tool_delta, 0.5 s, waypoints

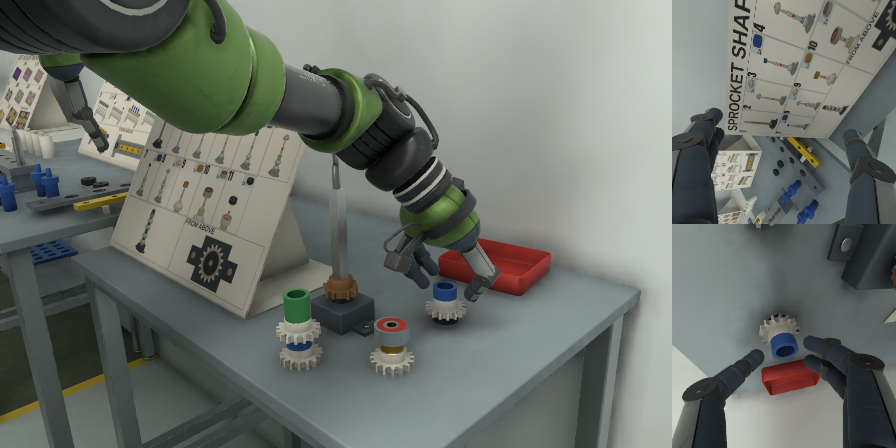R 125 295 646, 19 87 45, -77 -16 62, 43, tips 0 -31 145, 12 29 147, -12 29 146. L -322 87 880, 34 72 60, -35 69 -63, 126, tips 0 75 145, 12 -74 147, -12 -74 147. Base. Camera 350, -1 32 95, 100 4 0

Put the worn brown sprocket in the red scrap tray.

R535507450497501493514t500493500i500507500m500507500 B500500500
